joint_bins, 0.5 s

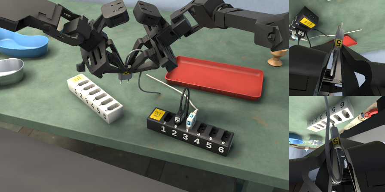R joints 40 40 67 53 71 -112, 388 6 933, -37 68 -63, -77 -61 -20, 13. L joints 60 19 98 -32 28 30, 374 21 938, 52 -41 -75, 76 62 19, 13. Camera -147 -268 1322, 71 32 -62, 39 -92 -2

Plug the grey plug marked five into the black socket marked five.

128 128 128 128 131 128 11 128 128 128 128 129 128 111
